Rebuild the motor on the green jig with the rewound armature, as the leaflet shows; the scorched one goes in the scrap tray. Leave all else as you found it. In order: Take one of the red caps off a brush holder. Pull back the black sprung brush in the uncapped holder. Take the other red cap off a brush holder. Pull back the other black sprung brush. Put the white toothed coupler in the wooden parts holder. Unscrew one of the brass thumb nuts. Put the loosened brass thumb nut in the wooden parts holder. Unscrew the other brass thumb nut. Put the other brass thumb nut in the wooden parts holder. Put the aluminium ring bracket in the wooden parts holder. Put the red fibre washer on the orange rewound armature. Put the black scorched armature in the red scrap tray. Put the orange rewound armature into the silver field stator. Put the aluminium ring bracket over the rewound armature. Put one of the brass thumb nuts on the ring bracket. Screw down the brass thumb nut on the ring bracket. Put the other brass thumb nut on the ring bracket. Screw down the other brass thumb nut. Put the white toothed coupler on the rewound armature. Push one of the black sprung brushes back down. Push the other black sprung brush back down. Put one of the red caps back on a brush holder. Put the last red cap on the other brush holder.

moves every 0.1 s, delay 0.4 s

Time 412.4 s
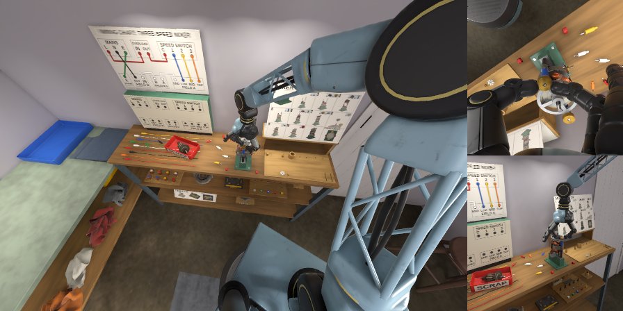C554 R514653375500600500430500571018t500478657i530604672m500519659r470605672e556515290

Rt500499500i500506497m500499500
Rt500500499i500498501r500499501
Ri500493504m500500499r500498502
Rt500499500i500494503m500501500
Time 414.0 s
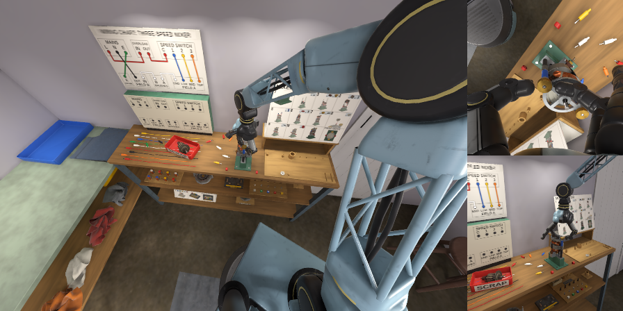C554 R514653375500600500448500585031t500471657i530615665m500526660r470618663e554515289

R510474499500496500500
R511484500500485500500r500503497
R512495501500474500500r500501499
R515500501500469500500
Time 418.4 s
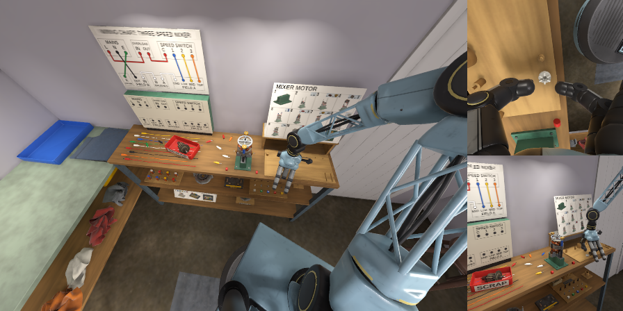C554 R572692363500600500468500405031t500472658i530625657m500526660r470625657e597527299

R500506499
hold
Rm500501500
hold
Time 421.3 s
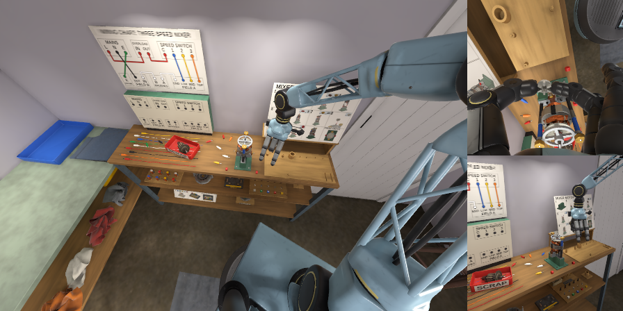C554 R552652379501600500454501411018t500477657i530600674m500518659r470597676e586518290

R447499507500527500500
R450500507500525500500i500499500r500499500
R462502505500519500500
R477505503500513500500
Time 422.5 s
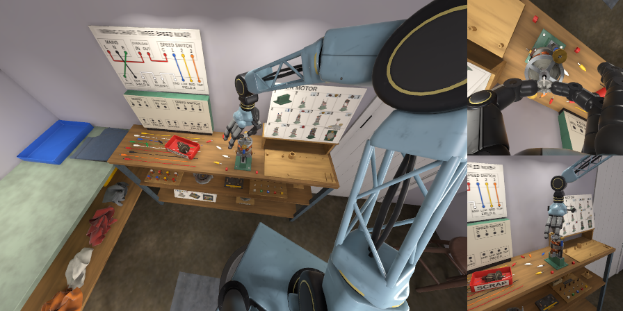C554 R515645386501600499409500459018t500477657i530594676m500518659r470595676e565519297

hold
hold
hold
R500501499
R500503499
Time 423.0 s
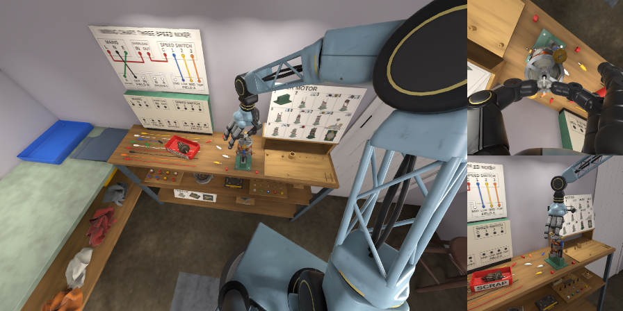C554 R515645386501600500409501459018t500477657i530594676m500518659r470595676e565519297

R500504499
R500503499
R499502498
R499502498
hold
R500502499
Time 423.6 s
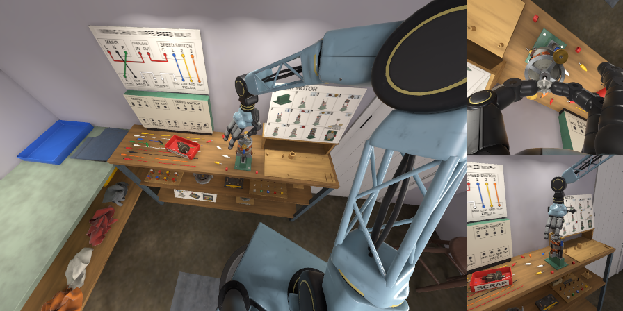C554 R515646386501600500409501459018t500477657i530594676m500518659r470595676e565520297

hold
hold
R500501499
R500502499
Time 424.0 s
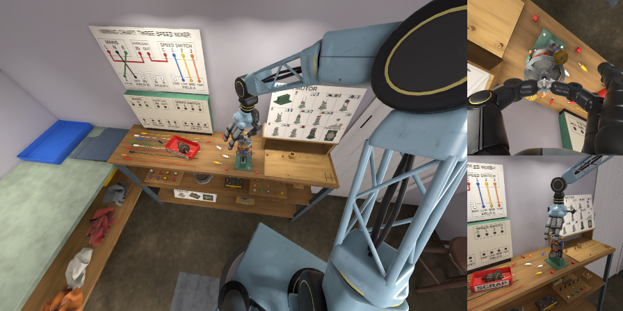C554 R515646386501600500409501459018t500477657i530594676m500518659r470595676e565520297

R499503499
R499504499
R499504499
R500504499
R500504499
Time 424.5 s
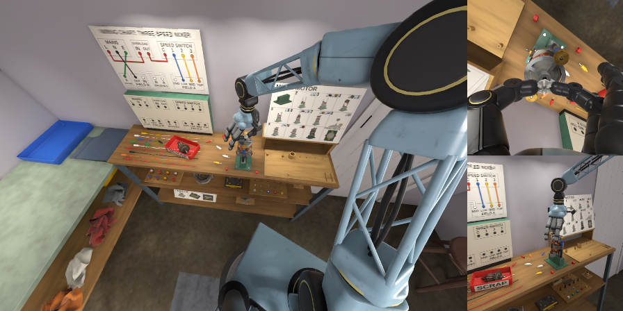C554 R515647386501600500409501459018t500477657i530594676m500518659r470595676e565520298

hold
R499502499
R499502499
hold
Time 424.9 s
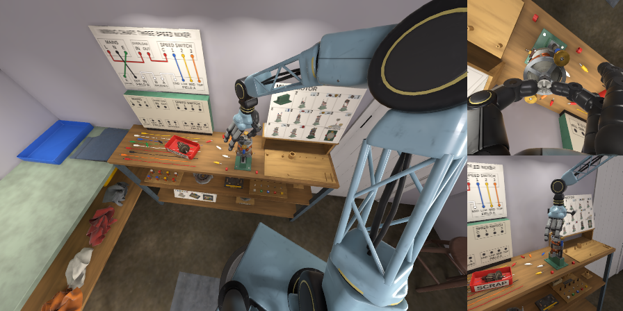C554 R515649386501600500409501459018t500477657i530594676m500518659r470595676e565520299

hold
hold
hold
hold
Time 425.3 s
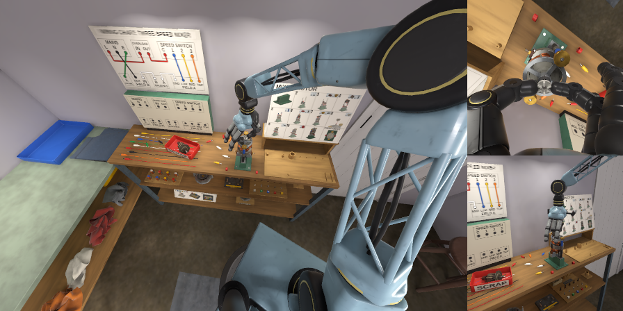C554 R515649386501600500409501459018t500477657i530594676m500518659r470595676e565521299

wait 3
Rt500502499m500497499
Rt500501500m500499500
Rt500499500m500501500
hold
Rt500498500m500501500
Rt500498500m500501500
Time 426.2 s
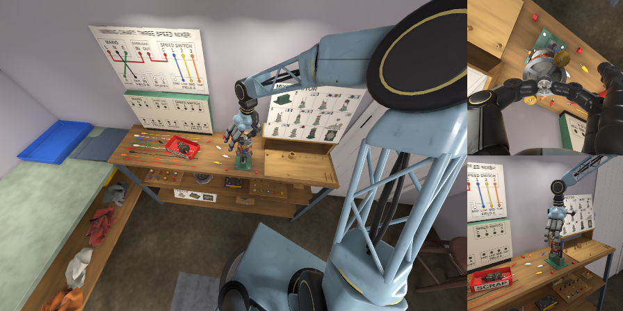C554 R515649386501600500409501459018t500477657i530594676m500518659r470595676e565521299

R500500498t500496500m500504500
Rt500496500
Rt500498500i500510495m500503500r500510495
Ri500517491m500502500r500517491
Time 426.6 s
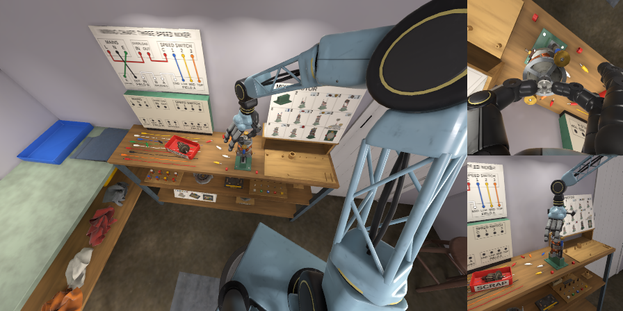C554 R515649386501600500409501459021t500476657i530594676m500520660r470595676e565521299

Rt500500501i500517491r500517490
Ri500516490r500516489
R500497499i500514490r500513490
R499490499i500510492r500510493
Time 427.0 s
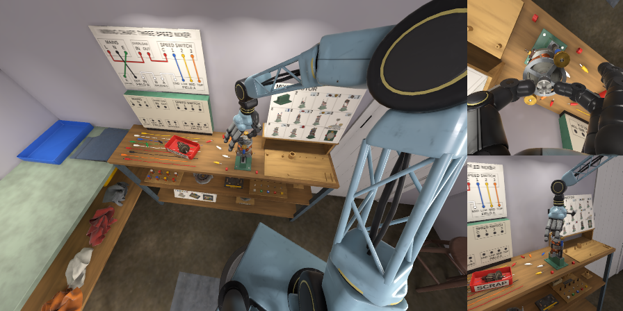C554 R515649386501600500409501459028t500473657i530596675m500524660r470597675e565521299

R497482499500499500500i500506495r500506495
R492474498499497499500r500503498
R487475498497490497500i500502498
R481485498495479493500r500501499
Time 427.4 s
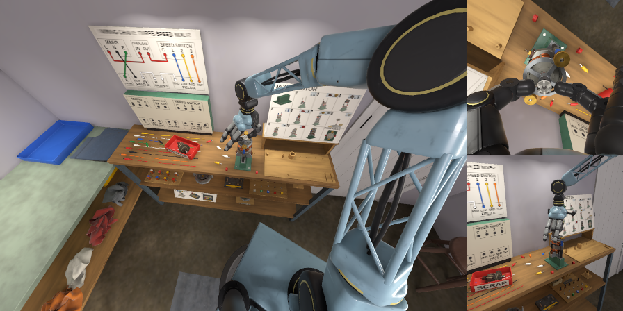C554 R515649386501600500409501459029t500472658i530618663m500525660r470618662e565521299

R476496498492471490500
R471501498491468488500i500503497
R470504497492468488500
R472508496492468489500
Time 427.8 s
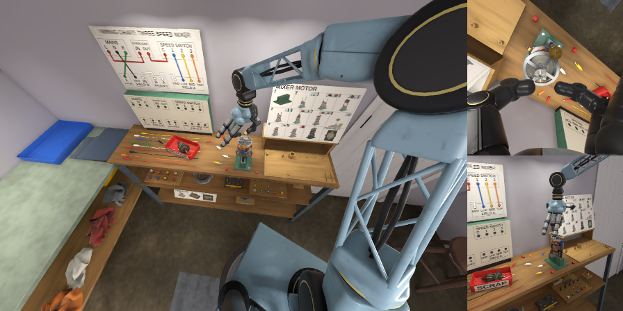C554 R513640386501600499410501456029t500473658i530623658m500525660r470624657e564519296

R476514497491472486500
R480523499491480481500
R482529500492485477500
R486535500492487474500
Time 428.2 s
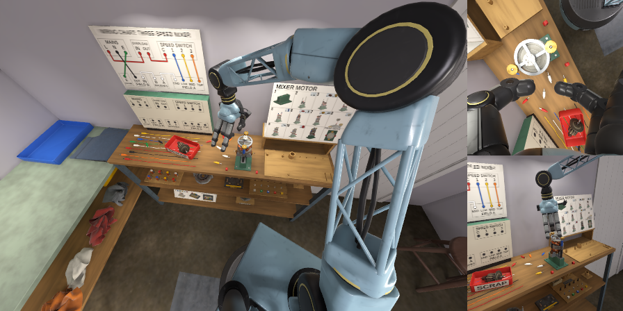C554 R502638385520598492441505419029t500473658i530622659m500525660r470625657e555526306

R490539501492488473500
R493545502493490475500
R497548502495492478500
R502548503497495482500
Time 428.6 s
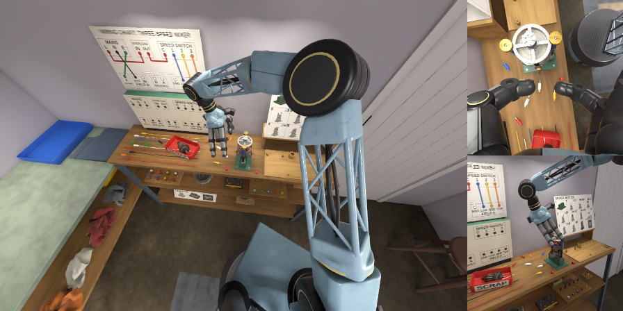C554 R494646385546588490472504404029t500473658i530622659m500525660r470625657e539539318

R506546504499498488500
R507537504500499492500
R507525502500499495500
R503513500
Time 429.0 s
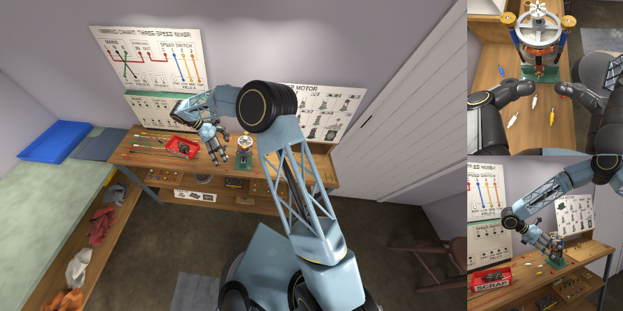C554 R492663386575566491488500401029t500473658i530622659m500525660r470625657e518561328

R502506499
hold
hold
R501500498t500501500i500503498
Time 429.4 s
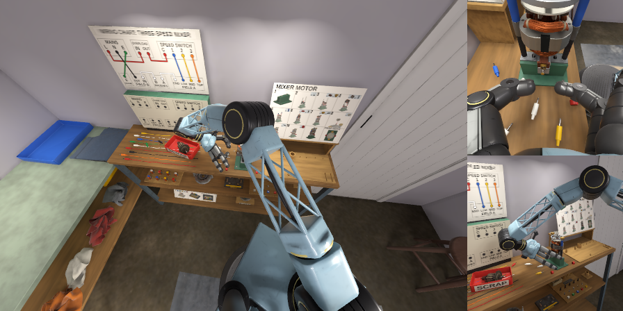C554 R494678388583555491490500401029t500473658i530622659m500525660r470625657e510576332

R502501498t500504500m500496500
R503501497t500505500
R503501497m500496500
R503500498t500504500m500495500
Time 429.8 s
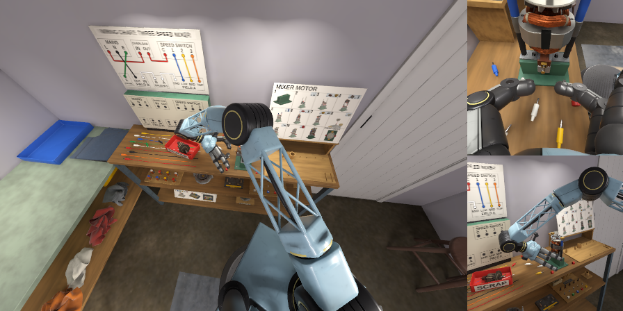C554 R494680388583554492490500401029t500473658i530622659m500525660r470625657e510577333

R503500498
R505501498t500503500m500496500
R507501497t500503500m500495501
R508501497t500504500
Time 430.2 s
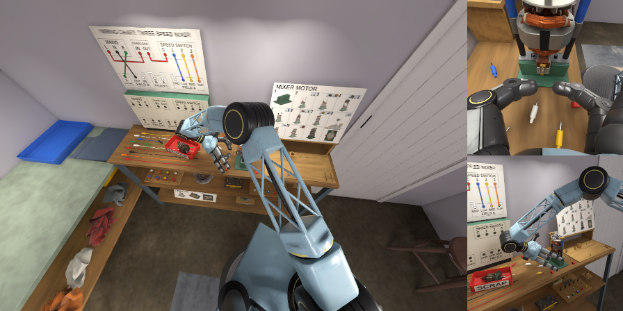C554 R496680388583554492490500401021t500477658i530624657m500521660r470625657e511576333

R507500498t500504500m500495500
R505500499t500504500m500494500
Rt500505500m500494500
Rm500495500
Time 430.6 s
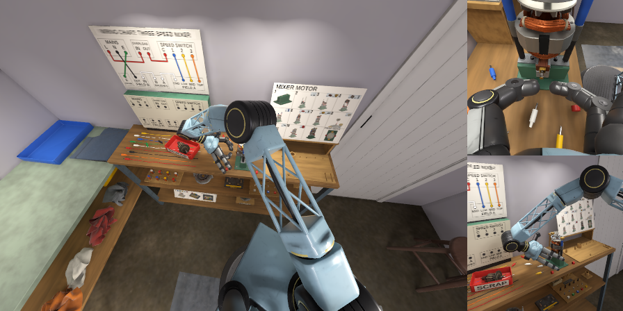C554 R498680387583554492490500401013t500480658i530625657m500516660r470625657e512574333

Rt500505499
Rt500501499m500498499r500499501
R501500498t500501498i500495504m500497498r500495505
Ri500493506r500493506
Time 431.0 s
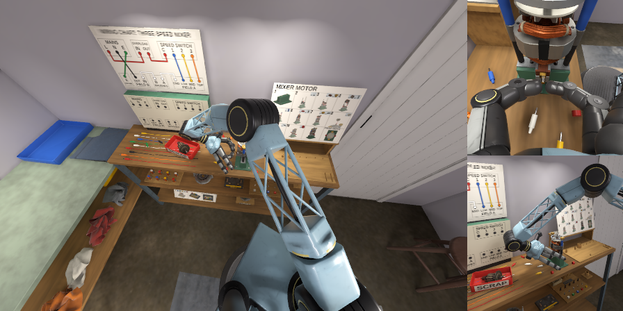C554 R500680387583554492490500401004t500483659i530625657m500510661r470625657e513573333

R502500498t500503498i500493506m500496498r500493506
R502501498i500494505
R503500499i500493505r500496503
R502500499
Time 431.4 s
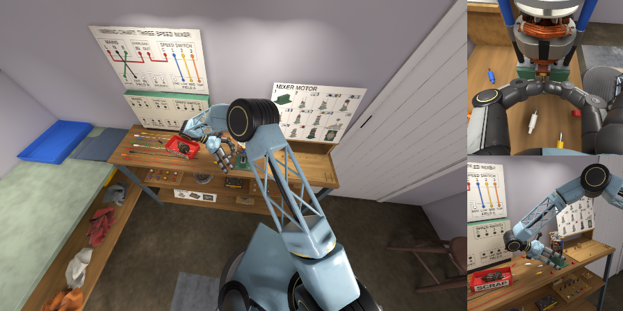C554 R500680387583554492490500401000t500485658i530622659m500507660r470622659e514573333

R502500498
Ri500498502r500497502
R501500499
R502500499
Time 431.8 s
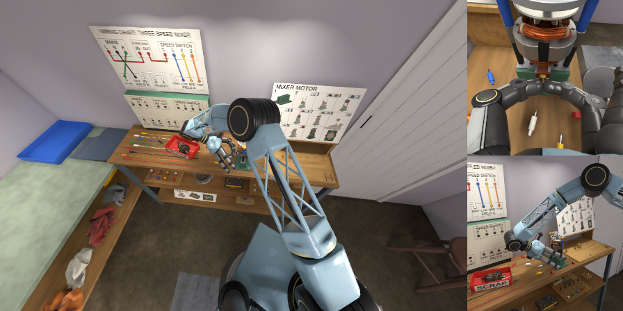C554 R501680387583554492490500401000t500485658i530614666m500507660r470616665e514573333

R502501498i500500499r500497502
R502501498
R500500499i500499500m500496498
Ri500498501r500498501
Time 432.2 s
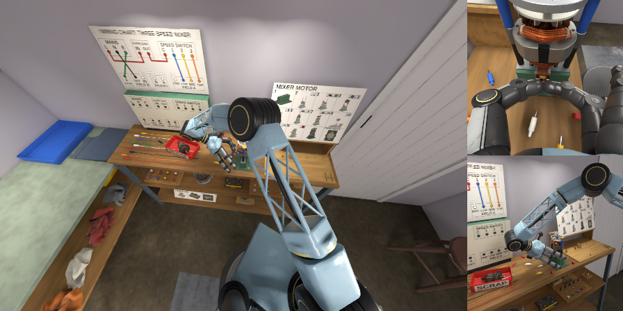C554 R501680387583554492490500401000t500485658i530611668m500507660r470613666e514572333

Ri500497502r500498501
Rr500498501
hold
hold
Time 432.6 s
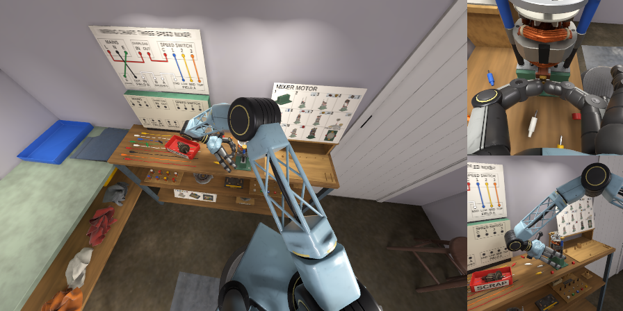C554 R501680387583554492490500401000t500485658i530610668m500507660r470609669e514572333

Rt500502499m500497498
Rt500501500m500499500
Rt500499500m500501500
hold
Rt500498500m500502500
Rt500498500m500502500
Rt500495500m500504500
Rt500491501i500507495m500509500r500507495
Rt500490501i500511492m500509500r500512492
Rt500491500i500511492r500512491
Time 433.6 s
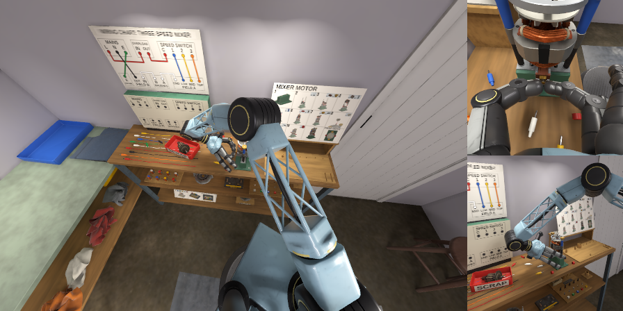C554 R502680387583554492490500401001t500484658i530608669m500509660r470608669e514572333

Rt500499500i500508494r500509493
Rt500503500i500506496r500505495
R497500499t500505500i500505496r500504497
R490499499
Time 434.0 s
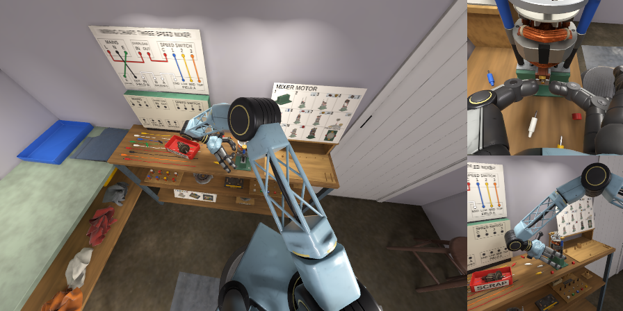C554 R502680387583554492490500401018t500476658i530616664m500517660r470617663e514572333

R484493499
R480478498501500504500
R481462497501500508500i500503497
R486449495502500513500i500503497
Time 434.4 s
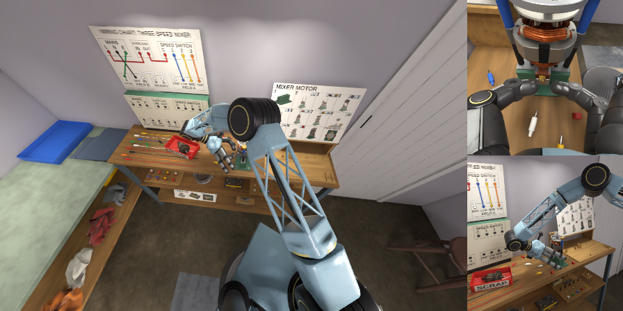C554 R501680387583554492490500401019t500477658i530624657m500519660r470624658e514573333

R493447494502501516500
R501450495502501520500i500503497
R507455496502500522500i500503497
R512461497502500523500i500503497
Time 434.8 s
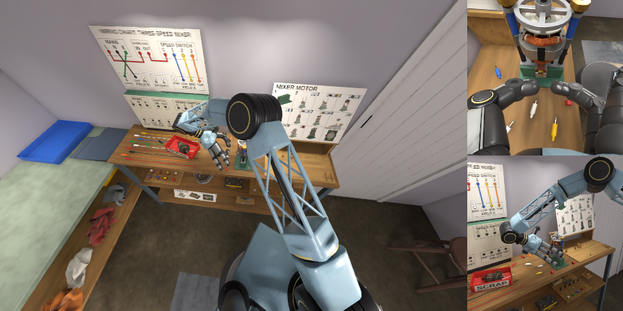C554 R493668386579561492490500401017t500479658i530620661m500519660r470624657e514568330

R517469496502501523500i500503497
R521474496502501522500
R523477496502501522500i500505496e549467471
R524484495502500520500e545473473
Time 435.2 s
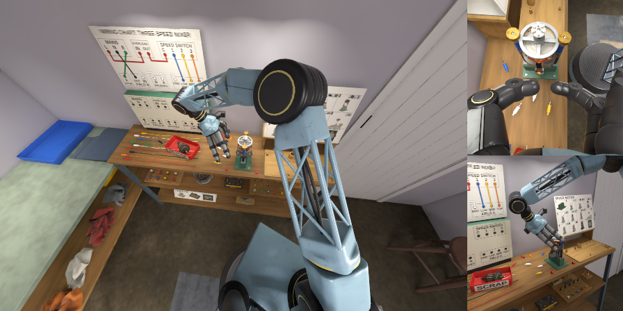C554 R493648385558581495490500400017t500479658i530617663m500519660r470624658e529545321

R526493495502500517500i500506495
R528498496501500516500i500505496
R528498496501500516500i500504496
R528499496501501516500
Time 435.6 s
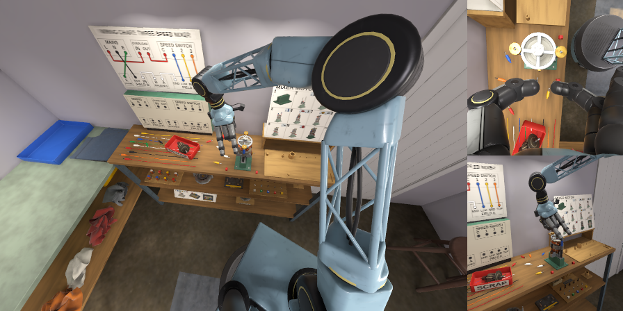C554 R501638384530595497490500401017t500479658i530618663m500519660r470624658e550528308

R526500496501501516500
R525501496501500515500
R525501496501500515500
R525502496501500515500
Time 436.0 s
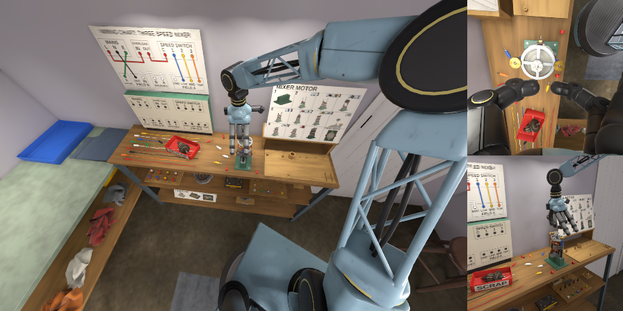C554 R512636382508600500490500401017t500479658i530623658m500519660r470624658e566520298

R525505497502500515500
R524509496502500515500
R524512496501500516500
R524514497501500516500
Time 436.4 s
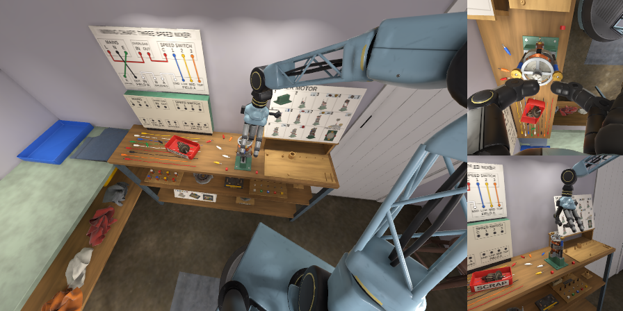C554 R522636381487599501489500401017t500479658i530624657m500519660r470624658e580517290

R522514497502500516500
R515517497502500514500
R509521498501500512500
R506524499501500512500e540532513
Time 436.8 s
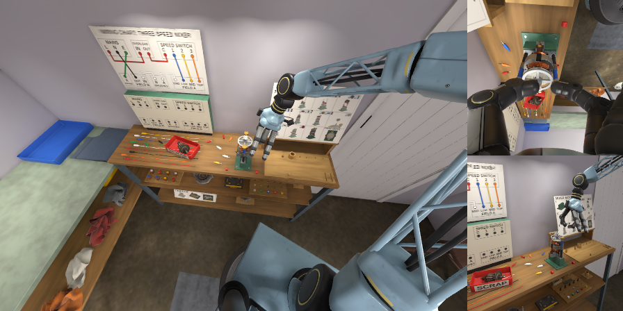C554 R532640380466594503490500401017t500479658i530624657m500519660r470624658e597518285

R506523499501500512500e543536512
R506522499501500511500e550544512
R504525500501500510500e551551512
R502527500501500510500e548555512
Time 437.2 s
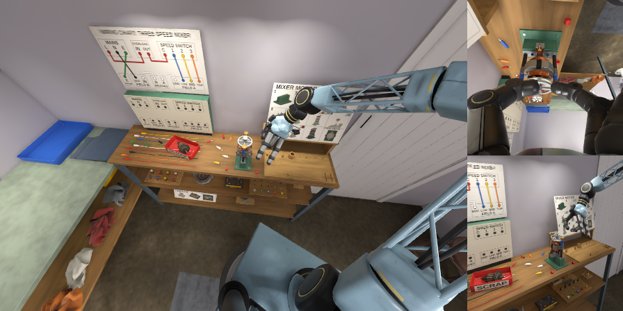C554 R537648380448585505490499400017t500479658i530624657m500519660r470624658e616527286

R501527501502501510500e545558510
R501526501502501510500e542560509
R498532503501500509500e536564513
R494540505501500508500e528566518
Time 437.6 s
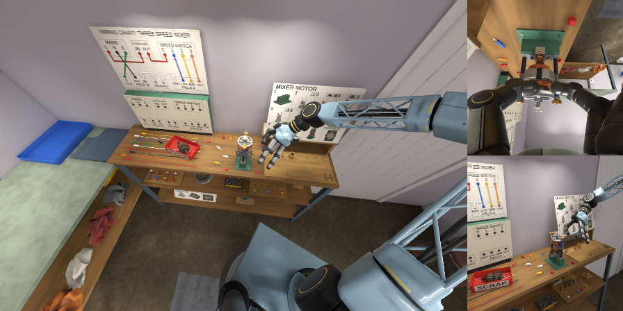C554 R539657380435576506490499400017t500479658i530624657m500519660r470624658e634543290

R492538506501500506500e521561517
R494527504501500504500e516550511
R497514501e509532506
R499506500500501500500
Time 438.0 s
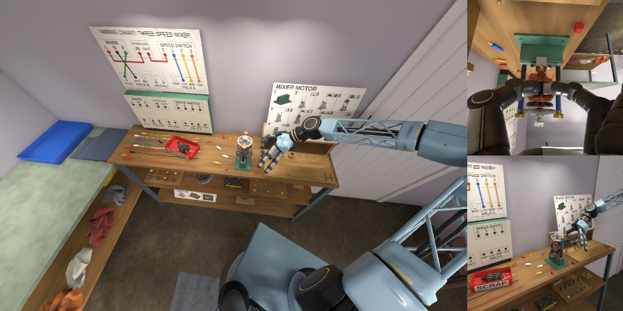C554 R538670382426566507490499400017t500479658i530624657m500519660r470624658e651567294

hold
hold
R498501498t500501500m500499500
R497501497t500504500m500495500e503511501
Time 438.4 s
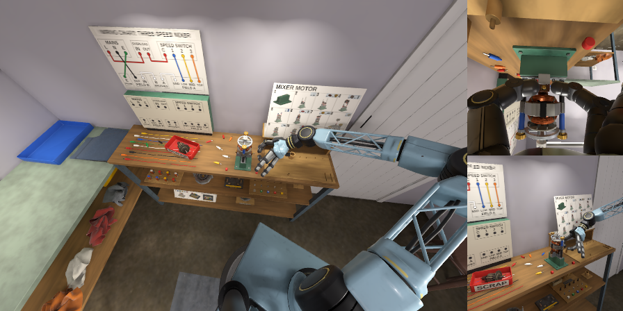C554 R536680384422562507490500400017t500479658i530624657m500519660r470624658e658586298

R496501496t500505500e505514500
R497501496t500505500m500494500e505513500
R494501497t500504500m500494500e503511502
R492501499t500504500m500494500e501513505
